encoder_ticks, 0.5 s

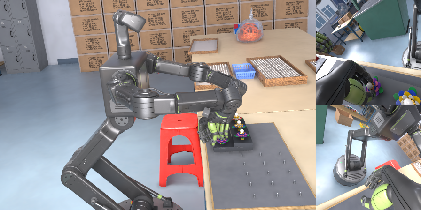R joints 103 63 -106 81 -50 104 66, 402 -366 161, -1 -1 -100, -70 71 0, 24, tips 15 27 124, 21 66 125, 4 67 125, -13 67 122, -27 69 109. L joints 78 -3 -82 54 111 -79 -75, 453 -124 71, -1 0 -100, 62 79 0, 19, tips 15 -30 124, 21 -62 126, 4 -64 126, -13 -65 122, -27 -67 109. Torso joints 347. Base. Camera 447 -1673 815, -16 92 -35, 99 14 -9
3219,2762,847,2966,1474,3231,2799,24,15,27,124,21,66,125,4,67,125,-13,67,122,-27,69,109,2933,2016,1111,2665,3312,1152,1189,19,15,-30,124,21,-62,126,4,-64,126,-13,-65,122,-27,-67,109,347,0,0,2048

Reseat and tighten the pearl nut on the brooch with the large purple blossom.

3219,2762,847,2966,1474,3231,2800,24,15,27,124,22,67,125,4,66,125,-13,66,122,-27,69,109,2933,2016,1111,2665,3312,1152,1190,0,15,-36,124,21,-56,125,4,-58,126,-13,-55,122,-28,-57,109,347,0,0,2048
